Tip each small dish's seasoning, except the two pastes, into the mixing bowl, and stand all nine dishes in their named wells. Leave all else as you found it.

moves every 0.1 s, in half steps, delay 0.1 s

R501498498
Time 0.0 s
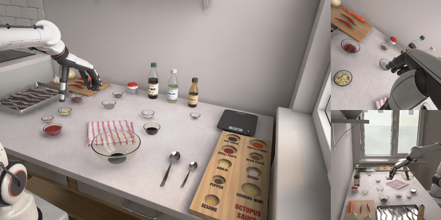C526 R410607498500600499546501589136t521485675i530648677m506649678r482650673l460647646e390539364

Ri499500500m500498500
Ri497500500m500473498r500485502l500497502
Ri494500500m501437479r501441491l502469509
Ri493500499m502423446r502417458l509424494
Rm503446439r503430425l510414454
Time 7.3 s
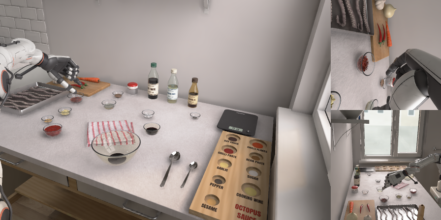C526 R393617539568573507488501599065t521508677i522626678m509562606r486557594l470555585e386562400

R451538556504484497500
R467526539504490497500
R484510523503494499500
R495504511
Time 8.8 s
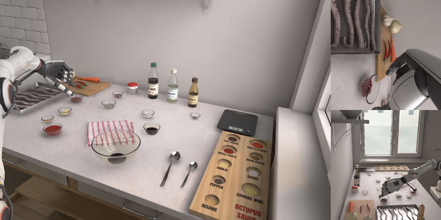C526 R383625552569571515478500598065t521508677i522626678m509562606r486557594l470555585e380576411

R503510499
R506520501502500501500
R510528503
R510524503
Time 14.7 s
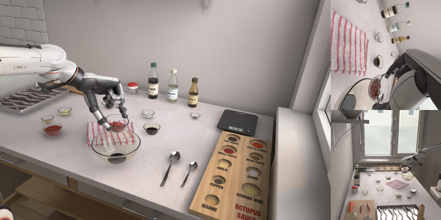C526 R464611440545587478544500590051t521517677i522615678m509564589r485561579l469559572e396539323

R514512469520504539500
R505512480519502537500
R505516482519500537500
R502518483520500539500
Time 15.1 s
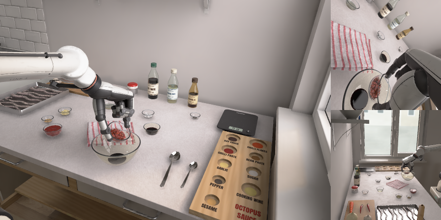C526 R465616435517598491546500589051t521517676i522615678m509564589r485561579l469559572e389541321

R504520484522500540500
R505520485522502540500
R505520485521502542500
R505516487520500544500
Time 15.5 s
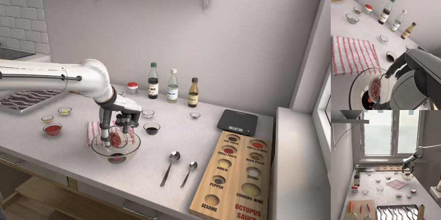C526 R464620432488599507546499589051t521517676i522615678m509564589r485561579l469559572e387540328

R505512489522500545500
R509508491523500543500
R510502494521500542500t502513499
R509494496520500544500
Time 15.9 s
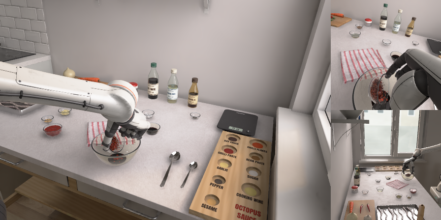C526 R464622431457587523546499589051t521517676i522615678m509564589r485561579l469559572e395538337

R507486495522500545500
R507480495522500545500
R507474495521500542500
R506472496521498542500
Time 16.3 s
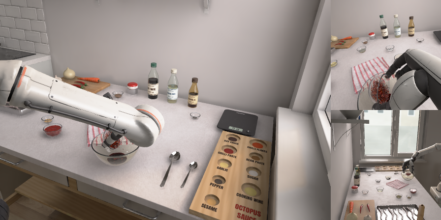C526 R464617430433565536547500588051t522517676i522615678m509564589r485561579l469559572e408538343

R505472496523498543500
R506474496522500545500
R504474497520500544500
R501478498520498539500
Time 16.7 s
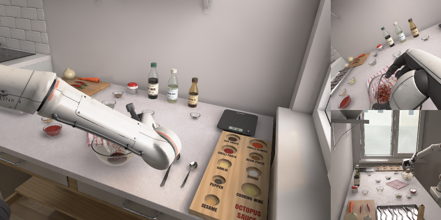C526 R465609430417534544547500588051t522517676i522615678m509564589r485561579l469559572e420539346

R501482498517498533500
R501488498512500524500
R498494499506500514500
hold
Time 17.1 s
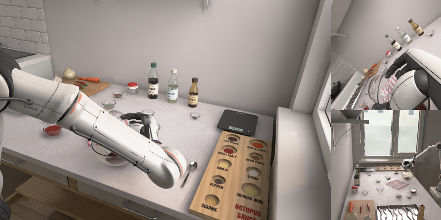C526 R465605430412512547547500588051t522517676i522615678m509564589r485561579l469559572e426541348

hold
hold
hold
hold
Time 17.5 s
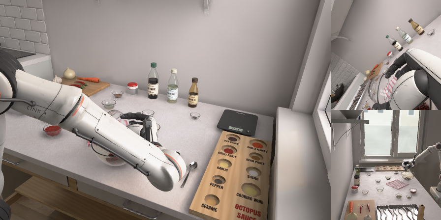C526 R465604430412509546547500588051t522517676i522615678m509564589r485561579l469559572e427541348

R497498501502500501500
hold
R497500501
hold
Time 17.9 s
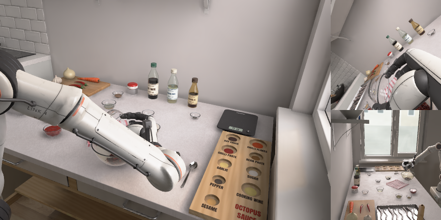C526 R465604430412509547547500588051t522517676i522615678m509564589r485561579l469559572e427541348

hold
hold
R498500499497500496500
R501504498496500491500
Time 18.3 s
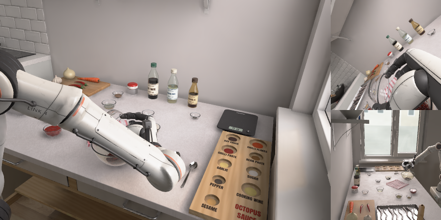C526 R464605430412509546547500588051t522517676i522615678m509564589r485561579l469559572e427541348

R500510500490500479500
R498516499483500467500
R493512501476500454500
R492508503472500445500
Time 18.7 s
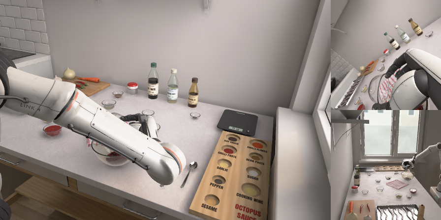C526 R465609430415529544546500589051t522517676i522615678m509564589r485561579l469559572e419539346

R491502504469500442500
R489494504470500440500
R489488504470500440500
R488486505470502440500
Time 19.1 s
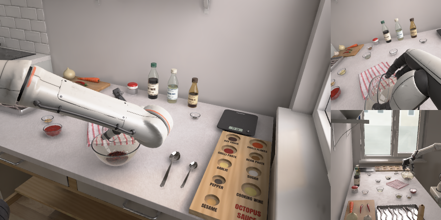C526 R464611431433566534546500589051t522517676i522615678m509564589r485561579l469559572e404537342

R489486508470502440500
R496486512470500440500
R518482518472498441500
R545478527474498442500
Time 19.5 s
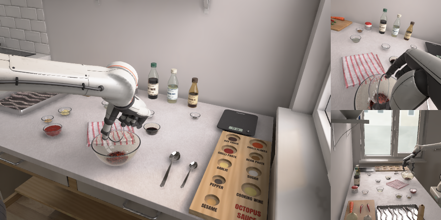C526 R465610432474596512546501589051t522517676i522615678m509564589r485561579l469559572e388539330

R577474535474498444500
R602472538475498447500
R619474540478496451500
R625478541477494452500
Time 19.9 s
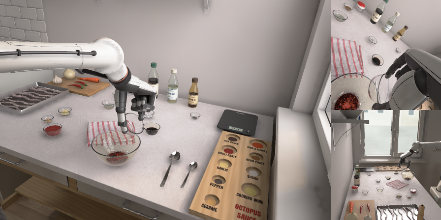C526 R485605438514599493545500589051t522517677i522615678m509564589r485561579l469559572e398538336

R628486540478494451500
R629492538479496449500
R628498536481496450500
R628504536481494454500
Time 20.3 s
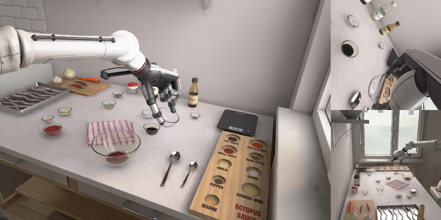C526 R511601445543588480542500591051t522517677i522615678m509564589r485561579l469559572e407538347

R630508530486494466500
R634510523492494476500
R632516518497494487500
R631522515500494496500
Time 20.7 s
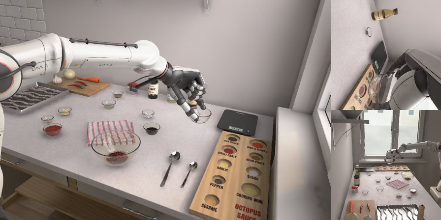C526 R540601453564572473538501593051t522517677i522615678m509564589r485561579l469559572e420542361

R631532513501494498500
R629542512502494496500
R624552512502494496500
R620558512501494498500t499513499
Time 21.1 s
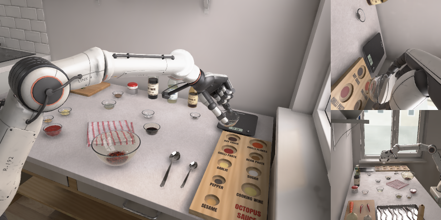C526 R567607458566571476534501594051t522517677i522615678m509564589r485561579l469559572e439552373

R614564511
R601564509502496496500
R578554506502496496500
R553542502
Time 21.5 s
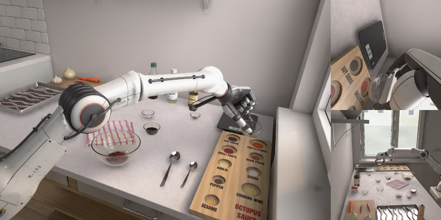C526 R591619461567571478531501595051t522517676i522615678m509564589r485561579l469559572e458570382

R530524499501498498500
R513512497
hold
hold
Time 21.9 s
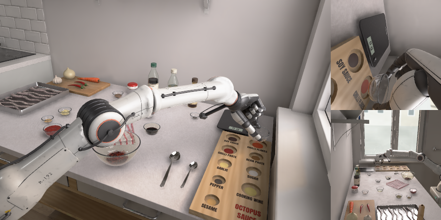C526 R599625462568571479530500595051t521517676i522615678m509564589r485561579l469559572e464579384

R499500497
hold
R499500497
R502504496
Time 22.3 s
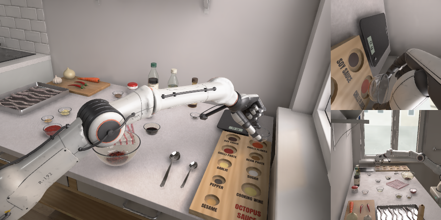C526 R599626462568571479530500595051t521517676i522615678m509564589r485561579l469559572e464579384

R506508496
R508514497
R505516498
R503516499
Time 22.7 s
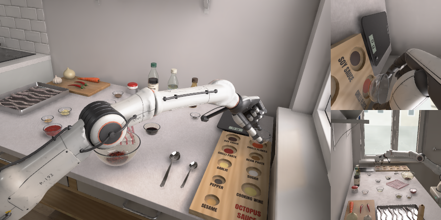C526 R601629462567571479530500595051t521517676i522615678m509564589r485561579l469559572e465581384

R501516498
R498512499
R498508499
hold
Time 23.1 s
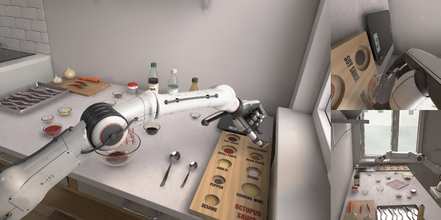C526 R601632462567571479530500595051t521517676i522615678m509564589r485561579l469559572e466581384

hold
Rt501510500i501490500
Rt500503500i500497500
Rt500499500i500501500
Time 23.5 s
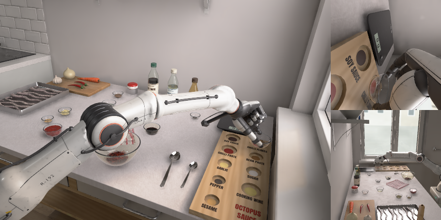C526 R601632462568571479530500595051t521517677i522615678m509564589r485561579l469559572e466581384

Rt500499500i500501500
Rt500498500i500502500
R498498499t500498500i500502500
Rt500496500i500504500
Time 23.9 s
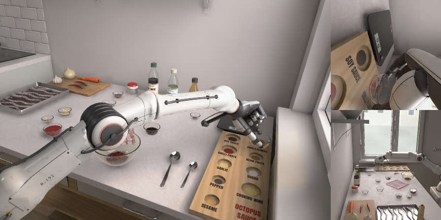C526 R601632462568571479530500595055t521514677i522617678m509564589r485561579l469559572e466582384

Rt500498500m500499504r500499502l500499502
Rm500498509r501495505l501496504
Rm500497511r500499507l501497507
Rt501498500i500502500m500499510r500499505l501499504
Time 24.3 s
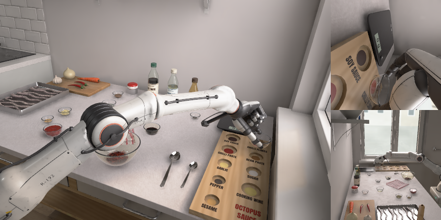C526 R601633462568571479530500595058t521512677i522621678m509562593r486559582l469557574e466582384

R496494498m500501507r500500503l501500503
R496490500t500498500i500502500m500501505r500501505l501500502
R489482504r500501505l501500502
R478476507r500500503l500500502
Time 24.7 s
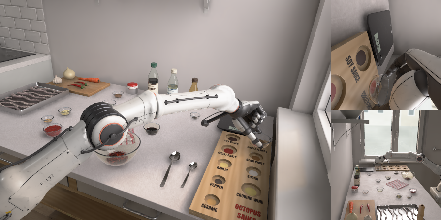C526 R601631462568571479530500595061t521510677i521623678m509562605r486559589l470556580e465581384

R455472518r500499502l500500502
R432472528500498500500t500503500i500497500r500498503l500500504
R408478541r500499502l501500503
R391484546500498500500t500508500i500493500m500500497r500500498l501500500
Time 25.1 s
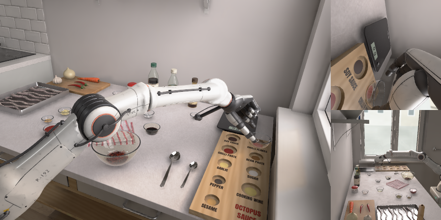C526 R590626467568570480529500596059t521511677i522621678m509562605r486557593l469556584e456570384

R382488552t500501500i500499500m499500500r499500500l501500501
R377488552499498502500r500500501
R377490552499496502500t500498500m500500502l500500501
R377492552
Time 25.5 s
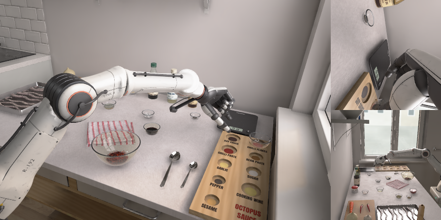C526 R565624478569570481527499596055t521513677i521619678m508562605r486557594l470555585e442559384

R379494553499498502500
R378496555499496502500
R377496552499496502500
R377496552499496502500
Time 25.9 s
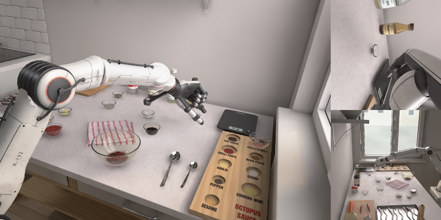C526 R542623488569570483525499597056t521513677i521619678m509562605r486557594l470555585e433555384

R379498553501496503500
R380498551501496503500
R377500552499496502500
R379498553499496502500
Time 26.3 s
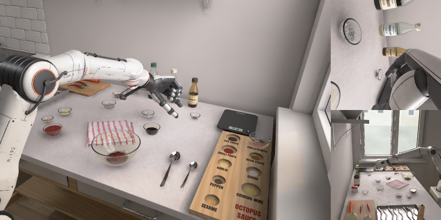C526 R513623502570570486521499598056t521513677i521619678m509562605r486557594l470555585e421552386

R380500551499496502500
R380500551499496502500
R379502553
R380504551500496500500
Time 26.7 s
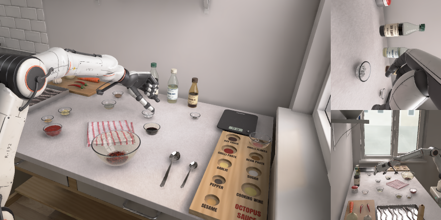C526 R486623514570570487518500598056t521513677i521619678m509562605r486557594l470555585e413553391

R380506551500496500500
R382504550501496503500
R380506551499496502500
R382506550500496500500
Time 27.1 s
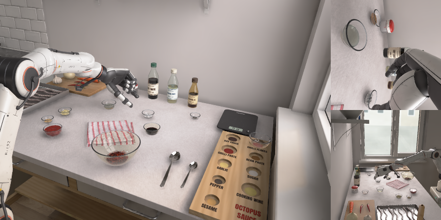C526 R463624524570570489516500599056t521513677i521619678m509562605r486557594l470555585e407556396

R385508549502496501500
R399508545
R417506534500498500500
R441504524500498500500
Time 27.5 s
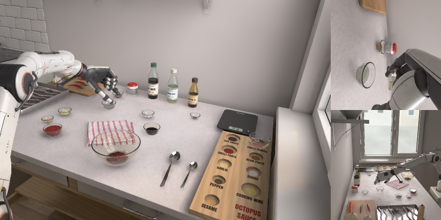C526 R436626536570570490514500599056t521513677i521619678m509562605r486557594l470555585e397566407

R470500511
R488498505
hold
hold
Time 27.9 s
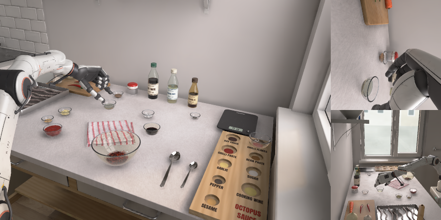C526 R430627539570570491513500599056t521513677i521619678m509562605r486557594l470555585e395569409

hold
hold
hold
R503496495
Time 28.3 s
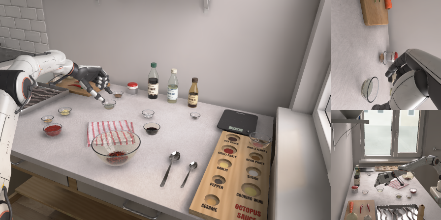C526 R430627539570570491513500599056t521513677i521619678m509562605r486557594l470555585e395569408

hold
hold
hold
R504508497
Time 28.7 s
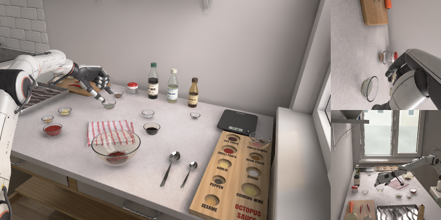C526 R430627539570570491513500599056t521513677i521619678m509562605r486557594l470555585e395568408

R508518497
R510528498
R508528497
R506524496
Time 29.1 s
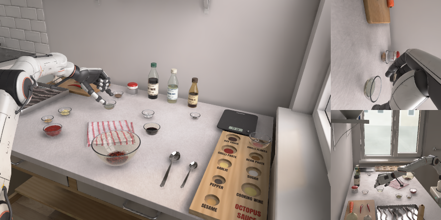C526 R432632539570570491513500599056t521513677i521619678m509562605r486557594l470555585e396569409

R506518496t500503500i500497500
R504512497t500504500i500496500m500500499r500500499
R503506499t500502500i500498500m500501500r499500500
R501500498t500504500i500497500m500500499
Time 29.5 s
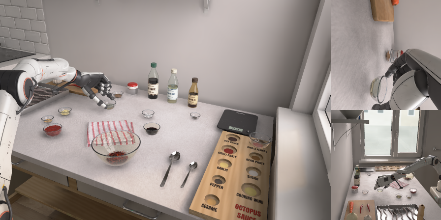C526 R433635538570570491513500599052t521516677i522616678m509562605r486557593l470555585e396569409

Rt499500500i500501500m500500501
Rt500502500i500497500
Rt500504500i500495500r501500500
hold
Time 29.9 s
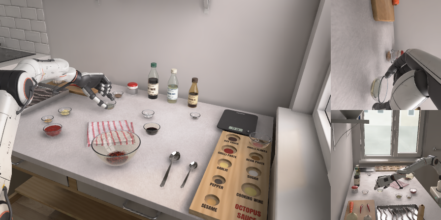C526 R433636539570570491513500599050t521517677i522616678m509562606r485557594l469556585e396569409

Rt500504500i500495500
Rt500501500i500499500
Rt500505500i500495500m500500498r500500499l501500499
Rt501510499i501490499m500499495r500500496l501500496
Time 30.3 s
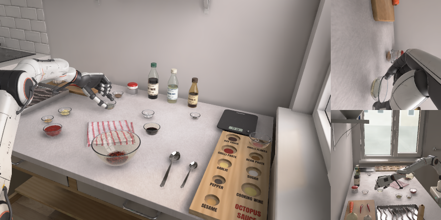C526 R433636539570570491513500599045t521520677i521611678m509562606r486557594l470556584e396569409

Rt501513499i501488499
Rm500500495r500500496l501501496
R502492496t500514498i501486498m500500495r499500496l501501496
R502484496r499500496
